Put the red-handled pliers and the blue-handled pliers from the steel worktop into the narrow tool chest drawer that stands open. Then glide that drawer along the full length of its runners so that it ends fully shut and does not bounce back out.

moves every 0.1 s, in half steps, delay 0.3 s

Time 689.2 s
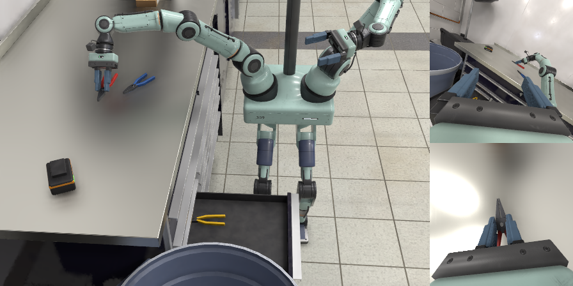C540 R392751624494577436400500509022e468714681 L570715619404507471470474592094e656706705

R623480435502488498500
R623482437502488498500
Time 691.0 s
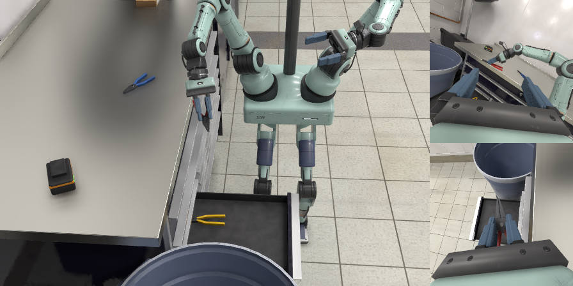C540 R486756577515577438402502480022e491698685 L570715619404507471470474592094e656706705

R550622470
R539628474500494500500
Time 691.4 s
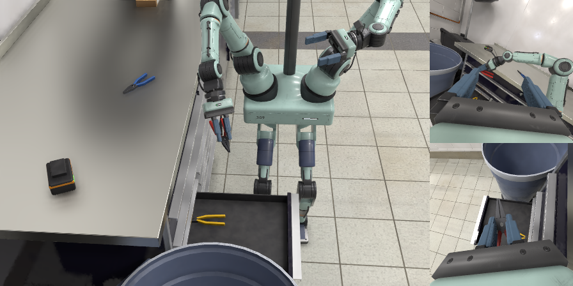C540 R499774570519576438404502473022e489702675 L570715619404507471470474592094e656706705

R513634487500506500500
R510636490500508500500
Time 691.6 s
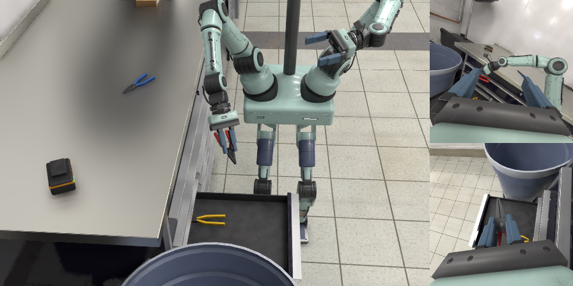C540 R502785568520576438404502472022e488706668 L570715619404507471470474592094e656706705

R506636493500512502500
R502636498502514502500
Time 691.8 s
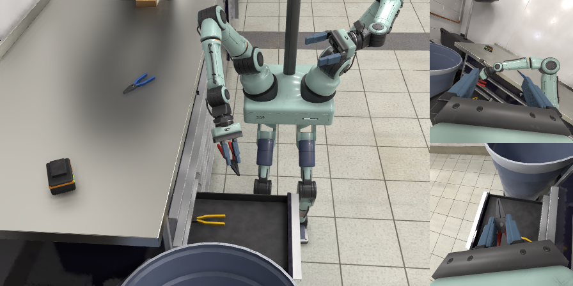C540 R504797566520576438404502472022e487710662 L570715619404507471470474592094e656706705

R502636500502518502500e508570426
R499636504502520502500e514576427
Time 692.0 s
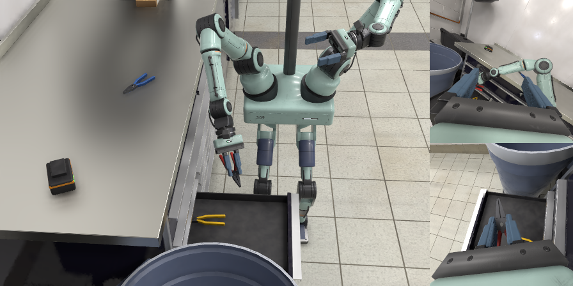C540 R505809565518576437403502475022e486716656 L570715619404507471470474592094e656706705

R499636506500524502500e518582428
R498636508500526502500e524588431
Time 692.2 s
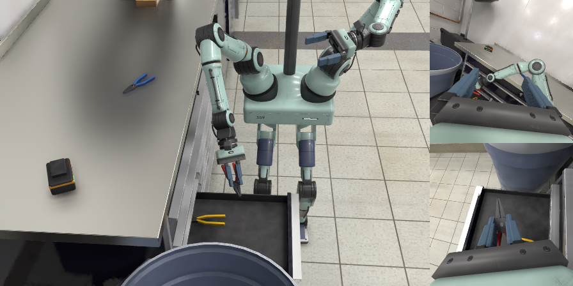C540 R505821565515576437402502479022e486722649 L570715619404507471470474592094e656706705

R497636512500530500500e527596434
R499634514502532500500e532600438
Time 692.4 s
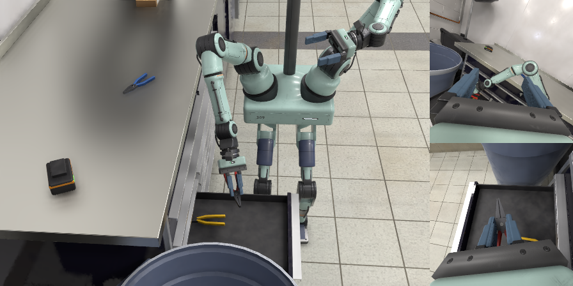C540 R505833565511576436401501485022e487729643 L570715619404507471470474592094e656706705

R498628516502534502500
R500616516500532502500
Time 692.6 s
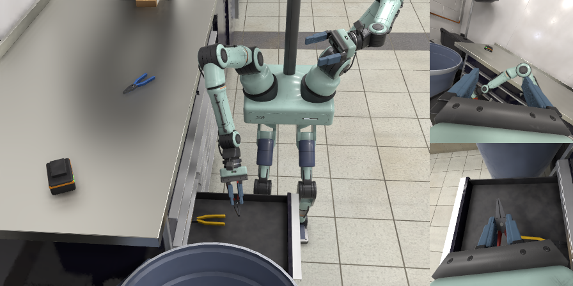C540 R505844565505576435400501493022e489737637 L570715619404507471470474592094e656706705

R500594516500526502500
R501572513500518500500e502572484
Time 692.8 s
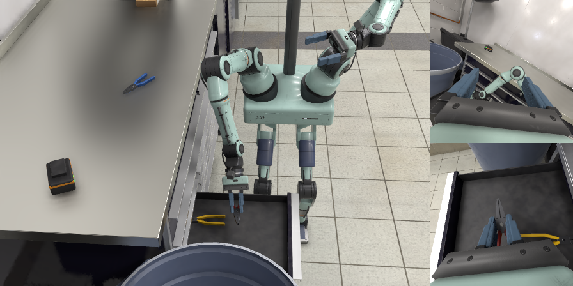C540 R505856567499576435400501502022e492746632 L570715619404507471470474592094e656706705

R500548508500510500500e495550493
R501534504500506500519e495536497
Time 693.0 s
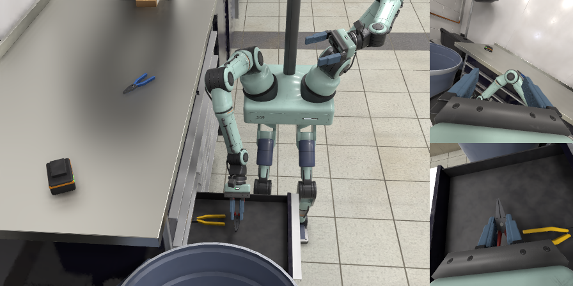C540 R505866568492576436401500512022e494754629 L570715619404507471470474592094e656706705

R500520502e498520498
Re498508500
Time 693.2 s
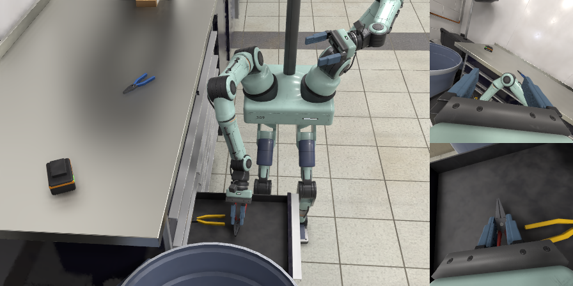C540 R505872569489576436401500517022e494759628 L570715619404507471470474592094e656706705

hold
hold
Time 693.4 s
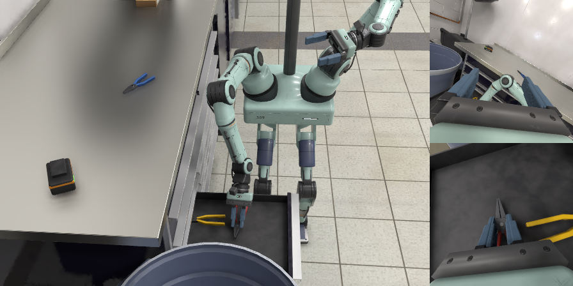C540 R505875569488576436402500519037e494761628 L570715619404507471470474592094e656706705

hold
R502476502500504500500
